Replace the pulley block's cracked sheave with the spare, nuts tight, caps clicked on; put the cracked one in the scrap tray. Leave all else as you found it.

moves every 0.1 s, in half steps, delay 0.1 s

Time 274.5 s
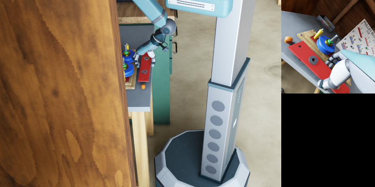C539 R492740602501600508400500510053t515513625i524580625m506581625e471614609

Rt500504500i500495500m500495500
Rt500504500i500495500m500495500
Rt500499500i500499500m500495500
Rt500506499i499497499m500498499
Rt501514498i499494499m500495498
Rt501520497i499491499m500493498
Rm500492498
Rt501519497i499490499m500490498
hold
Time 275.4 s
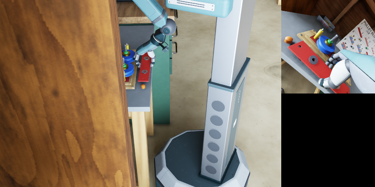C539 R492740602501600508400500510045t515516624i524575626m506575625e472614609

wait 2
R500494500
R500486500
R500474500
R498462501
R496446502
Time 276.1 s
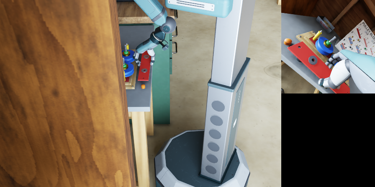C539 R491736602501600508400500510045t515516625i524575626m506575625e471610609

R492430501
R486422502
R477424501500498500500
R461440501
R449460503500496500500
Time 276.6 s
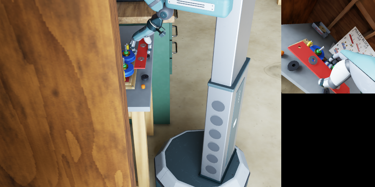C539 R486718603501600508400500509045t515516625i524575626m506575625e471589609

R451480502
R461492501
R479498502
R494498501
hold
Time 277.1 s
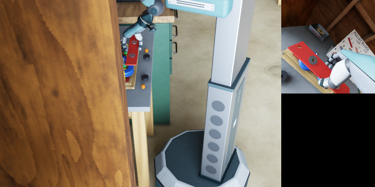C539 R478716603501600508400500507045t515516625i524575626m506575625e471583607

hold
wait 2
R487498501500498500500
R472498501
R464498502
R464498502
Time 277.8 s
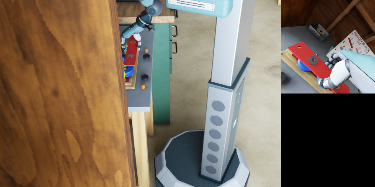C539 R474716603501600508400500506045t515516625i524575626m506575625e472581606

R468498501
R472498501500498500500
R480498500
R487498501
R494502501
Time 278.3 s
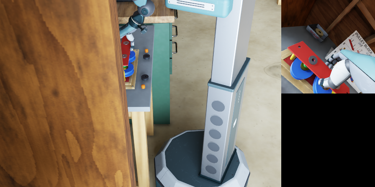C539 R467717604501600508400500505045t515516625i524575626m506575625e472579606

R498504501
R500506500
R500506500
R502506499
R502506499
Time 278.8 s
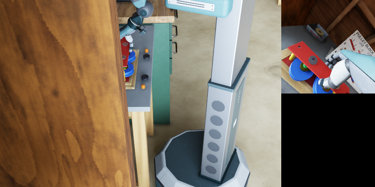C539 R467719604501600508400500505045t515516625i524575626m506575625e471581606

R500506500
R500506500
hold
hold
hold
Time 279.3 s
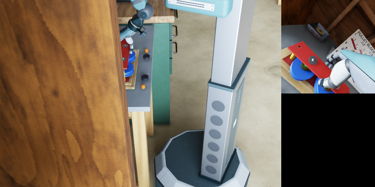C539 R467721604501600508400500505045t515516625i524575626m506575625e471583606

R501504502
R501510502
R501512502
R500512500
R502510499
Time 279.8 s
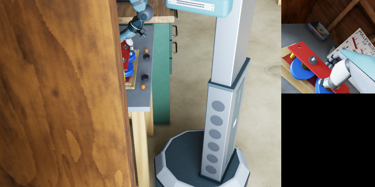C539 R467724604501600508400500506045t515516625i524575626m506575625e471586606

R502508499
R500506500
R500506500
R500506500
R502506499
